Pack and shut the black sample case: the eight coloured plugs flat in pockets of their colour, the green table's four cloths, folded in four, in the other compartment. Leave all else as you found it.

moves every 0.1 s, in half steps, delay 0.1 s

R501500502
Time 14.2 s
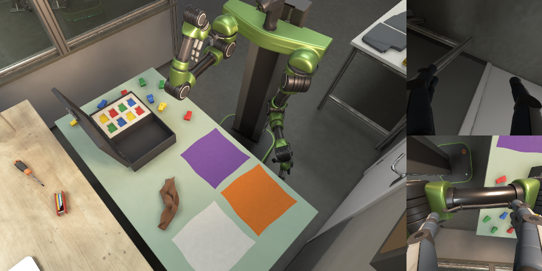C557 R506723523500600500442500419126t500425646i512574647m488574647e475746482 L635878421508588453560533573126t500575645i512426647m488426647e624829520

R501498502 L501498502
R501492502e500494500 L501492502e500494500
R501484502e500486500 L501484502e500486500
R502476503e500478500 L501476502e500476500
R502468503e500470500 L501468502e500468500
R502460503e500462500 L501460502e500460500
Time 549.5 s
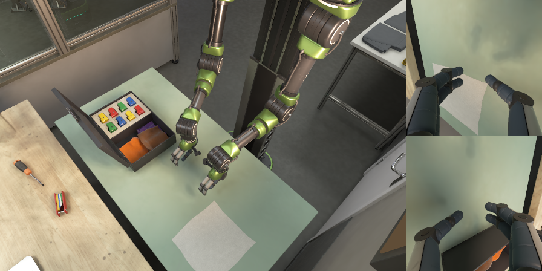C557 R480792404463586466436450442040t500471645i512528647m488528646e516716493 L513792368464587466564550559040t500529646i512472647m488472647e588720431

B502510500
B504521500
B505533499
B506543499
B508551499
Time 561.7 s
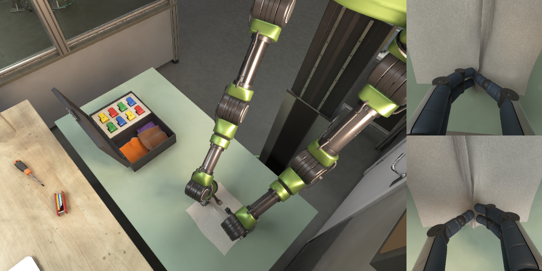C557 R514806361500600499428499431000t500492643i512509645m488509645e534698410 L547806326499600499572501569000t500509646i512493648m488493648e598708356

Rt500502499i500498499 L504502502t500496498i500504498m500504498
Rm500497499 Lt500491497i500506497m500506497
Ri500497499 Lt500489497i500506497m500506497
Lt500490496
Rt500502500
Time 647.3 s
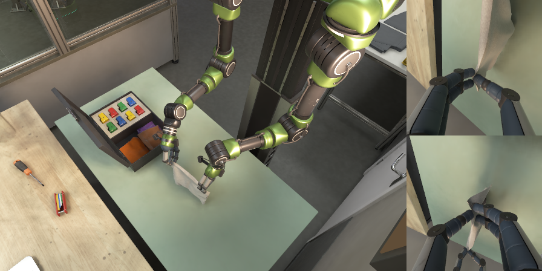C557 R471773393505592462544532584000t500491644i512506646m488507646e530721496 L509774361465584459555554564000t500507644i512493645m488493645e598721407

R503498501503498505500 L504498502500498500500
R504498500503494510500 L507498503
R507498496508488516500 L510498505500494500500
R509498495508484521500 L513498506500492500500
R509496495508482525500 L514498508500492500500
R509496495509482527500 L514496508498492501500
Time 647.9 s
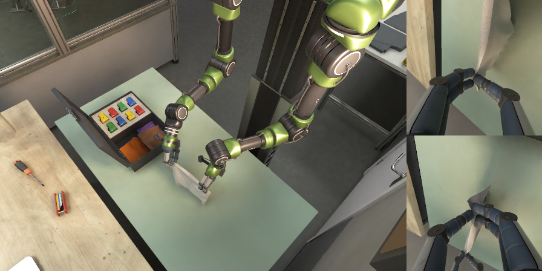C557 R472773392500594465537532587000t500491644i512506646m488507646e529721496 L510774362466584458553554565000t500507644i512493645m488493645e599721407

R509496495509482527500 L515496510498492501500
R509496495509482527500 L515498510500490500500
R507498496507484524500 L514498508501492502500
R508498498506488517500 L510498505501494502500
R506498499504492511500 L507498503500496500500
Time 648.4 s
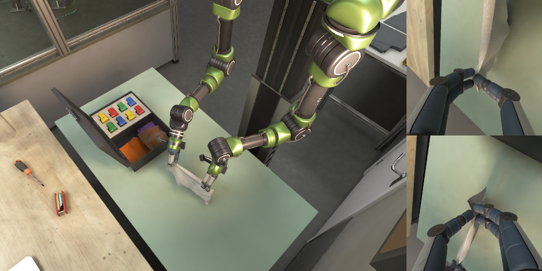C557 R473773391486595471520531593000t500491644i512506646m488507646e529721497 L513773363469584456549554568000t500507644i512493645m488493645e601721409

hold
hold
hold
hold
hold
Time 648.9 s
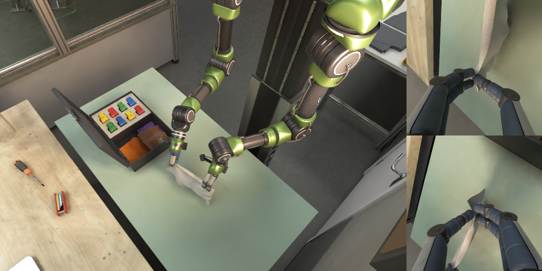C557 R473773391483595472515530594000t500491644i512506646m488507646e529721497 L513773363469584455548554569000t500507644i512493645m488493645e602721409

hold
hold
hold
R504506502498500501500 L504506502
R507514503 L507514503498500501500
R510526505496498500500 L513526506498500504500
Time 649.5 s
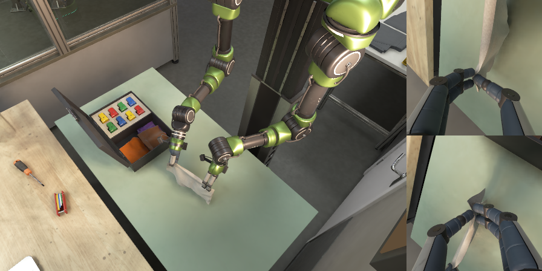C557 R474773391483594472515531594000t500491644i512506646m488507646e529720498 L513774363469584455548554569000t500507644i512493645m488493645e602721409

R514534508494496501500 L517534509494500506500
R520538514493496500500 L522536513494500506500
R526536517493496500500 L525536515491502505500
R530530519493496500500 L529530517491502505500
R534526521493494500500 L533528520491502505500
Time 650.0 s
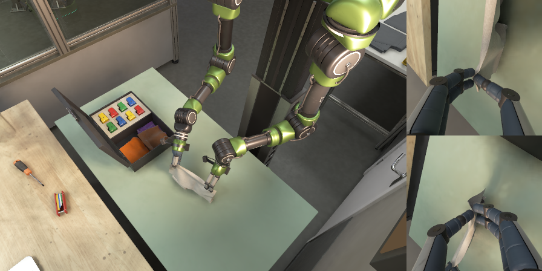C557 R476779392483593468513534593000t500491644i512506646m488507646e531720500 L516779365467582452546558567000t500507644i512493645m488493645e607721411

R533524524 L534524521493502504500
R534522526495496499500 L534522521493502504500
R534522526495496499500 L534522521493502504500
R534524526493496500500 L532524523494502506500
R533526524493496500500 L532526523494502506500
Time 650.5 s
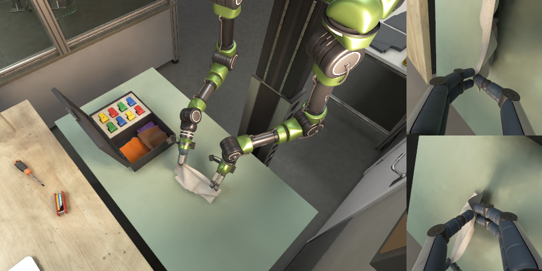C557 R483785397485592464510538592000t500491644i512506646m488507646e533719506 L522785368464578449545563563000t500507644i512493645m488493645e616719413

R532528523495494499500 L531528524
R531528524493494497500 L530528522495502503500
R531528524493494497500 L530528522495502503500
R529528525493496497500 L529528520495502503500
R531528524493496497500 L530528522496502505500
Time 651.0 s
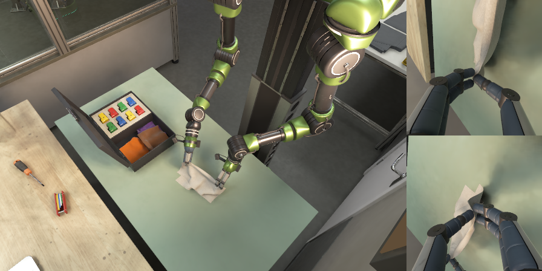C557 R489790401487590459508542591000t500491644i512506646m488507646e536718511 L528790372461575446544566560000t500507644i512493645m488493645e623717414

R531528524493496497500 L529528520496502505500
R531528524493494497500 L530530522495502503500
R528528523493494497500 L530528522
R529528525493494497500 L527528521497502502500
R529528525492496498500 L527528521
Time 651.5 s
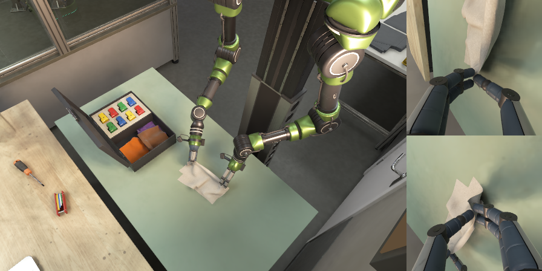C557 R495796406490589455505546589000t500491644i512506646m488507646e537716515 L534796377459572444543569558000t500507644i512493645m488493645e629716414

R529526525492496498500 L527528521499502503500
R530524526492496495500 L529524525
R531520528492496495500 L532520525498502501500
R532518530492496495500 L534516529
R530514531493496497500 L532514530
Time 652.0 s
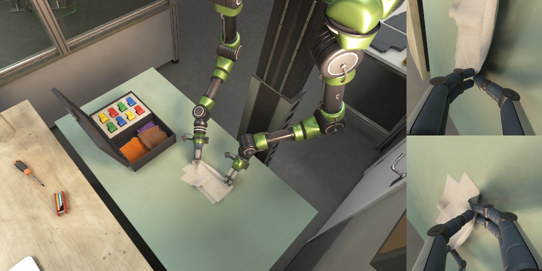C557 R502801411494587450504550587000t500491644i512506646m488507646e539715518 L540801381457571444543571556000t500507644i512493645m488493645e634714412

R527510526495496499500 L529510525
R522506522 L521508520
R513504513497498499500 L514504512
L507502508
hold
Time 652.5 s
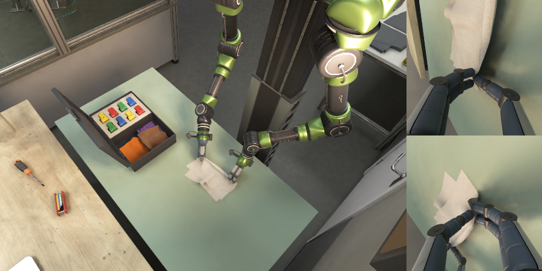C557 R507803415496585447503553585000t500491644i512506646m488507646e540714521 L545804386457570444543571556000t500507644i512493645m488493645e638712408

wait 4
R500500500 L498500501
hold
hold
hold
L498498497
L496496493
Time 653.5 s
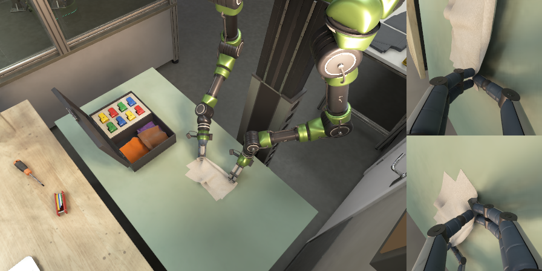C557 R507804416496585447503553585000t500491644i512506646m488507646e541714521 L545804386457571444543571556000t500507644i512493645m488493645e638712407

L491494489
R500500500 L489492486
L486494485
L486496485
L487498487
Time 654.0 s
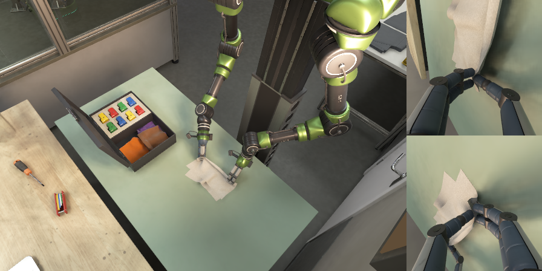C557 R507804416496585447503553585000t500491644i512506646m488507646e541714521 L544803384457571444543571556000t500507644i512493645m488493645e637713409

L490498487
hold
hold
hold
L500500500
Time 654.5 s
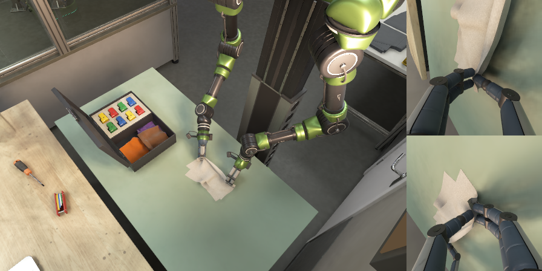C557 R507804416496585447503553585000t500491644i512506646m488507646e540714521 L542802382457571444543571556000t500507644i512493645m488493645e635713411

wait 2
L507502508
L514504515
L521506523
L520506525i500501500
R501498497t500500501i500501500m500500499 Lt500501500i500499500m500499500
R500496496t500496501i500505500m500504500 L507498508t500505501i500496501m500496501
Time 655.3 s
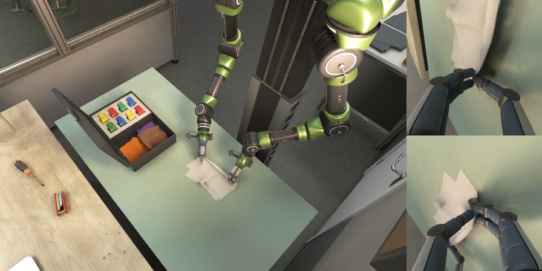C557 R507804416496585447503553585000t500491644i512506646m488507646e540714521 L544803385457570444543571556000t500507644i512493645m488493645e637713409

R500494493t500491502i500510501m500509501 L500494500t500510501i500491501m500490501
R500494493i500510501m500509501 L498492497t500510501
R502496499 L500494500t500506501i500494501
R504496507 L507498508
R509498518t500499500i500501500 L512498516
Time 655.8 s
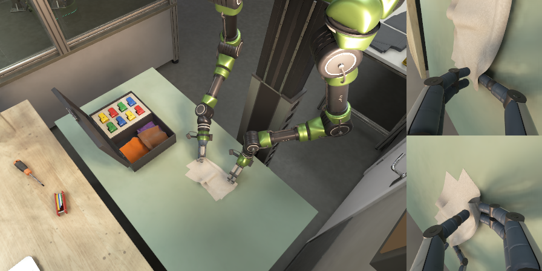C557 R507803415496585447503553585017t500483646i512517647m488516646e540714521 L545802385457571444543571556017t500518645i512484646m488484646e638712408

R511496526 L517496525
R512492532 L519490528
R512486532 L519486528
R510488524 L515488521
hold
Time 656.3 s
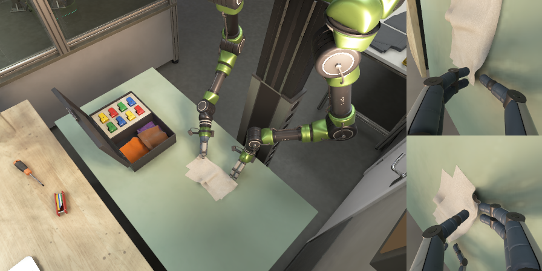C557 R509801420496585447503553585018t500482646i512517647m488517646e542712525 L548801390457570444543571556018t500518645i512483647m488483646e641711403

hold
hold
L500500500
hold
R499492498502498499500 L501496497503500501500
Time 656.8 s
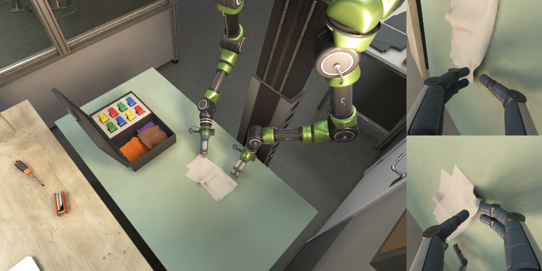C557 R510801421496585447503553585018t500482646i512517647m488517646e543711527 L549801391457570444543571556018t500518645i512483647m488483646e642710401

R496484493504492500500 L498488492507502500500
R490474487510486501500 L493480485512506500500
R484468482517478501500 L488472479517510501500
R479472477523474503500 L483472473519512500500
R476482475528472504500 L479478469518510499500
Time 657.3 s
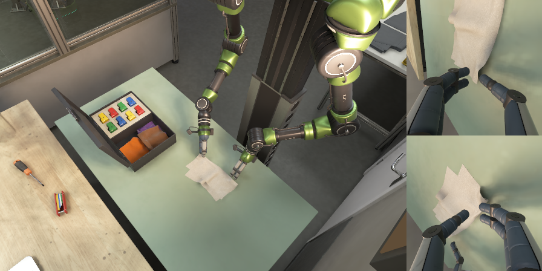C557 R508796418501588453493547588018t500482646i512517647m488517646e545712523 L547797388454575452546566560018t500518645i512483647m488483646e643709411

R475492473530472507500 L475486466514508496500
R472498473530472507500 L471494464511506491500
R471500468531472509500 L467498461508506490500
R470500466531474509500 L464500459506506487500
R472500465531474509500 L460498457506506487500
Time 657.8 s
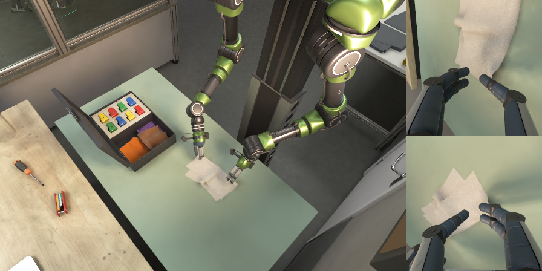C557 R503795413504595470475530592018t500482646i512517647m488517646e541716515 L542795382456580460551559562018t500518645i512483647m488483646e636712420

R472500465528474508500 L458500458508506486500
R471500464528474508500 L457500456508504486500
R471500464528472508500 L456500459508504486500
R471500464530472510500 L456500459506504487500
R475502466530472510500 L457500460508506486500
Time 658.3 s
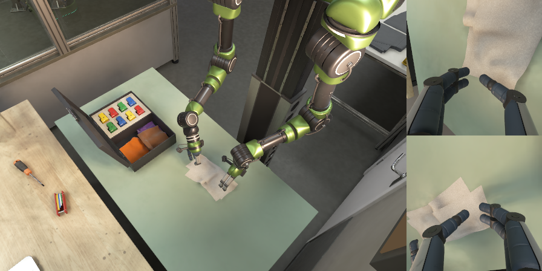C557 R497796406501600491457509590018t500482646i512517647m488517646e531720501 L534796374462586466559551563018t500518645i512483647m488483646e621718418

R475504466530474510500 L459502459508506486500
R475506466527476514500 L460504461508506486500
R477512465526476517500 L461510463508504486500
R478520467526476519500 L462518464509504488500
R481524469523478519500 L467522469509504488500
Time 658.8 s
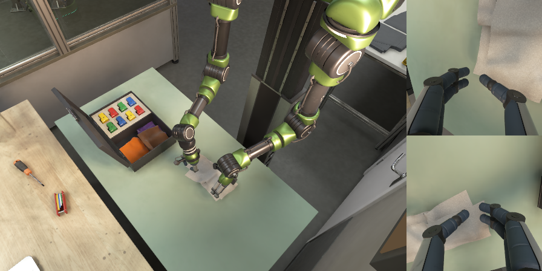C557 R492798400492599511442487580018t500482646i512517647m488517646e522721486 L525797366470591472566541563018t500518645i512483647m488483646e606721412

R484522477518482515500 L473522474508504490500
R490514483513486511500 L481516484505502492500
L490508492502502496500
R499502498
hold
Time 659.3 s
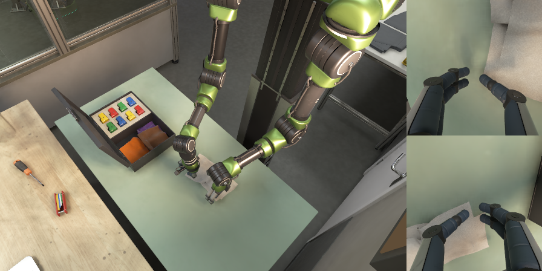C557 R488801396482596520435473571018t500482646i512517647m488517646e518720475 L520801361475594477569534563018t500518645i512483647m488483646e595721405

hold
hold
R500508500 L502510503
R500518500 L503518505
R500522500 L503522505
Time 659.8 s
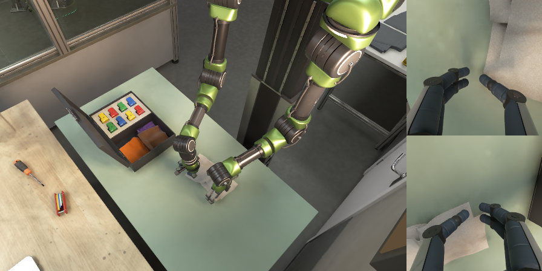C557 R488802396482596520435473571018t500482646i512517647m488517646e518720474 L521802361475594477569534563018t500518645i512483647m488483646e595721405

R500518500 L503518505
R500514500 L502514503
R501510502 L502510503
hold
hold
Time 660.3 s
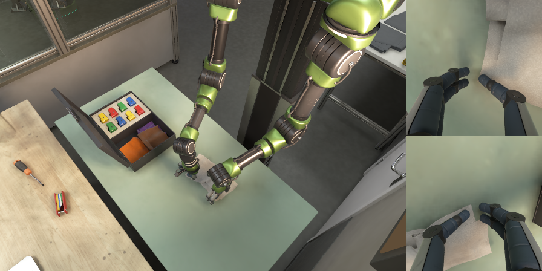C557 R488805395482596520435473571017t500483645i512517647m488517646e517719473 L521805362475594477569534563016t500516645i512483647m488483646e594721405

R499504505t500498500 L500504500t500503501
R497504511t500497501 L502504499
R494504518 Lt500504502
R493504523t500496501 Lt500505502
R492504526 L504504500t500506502
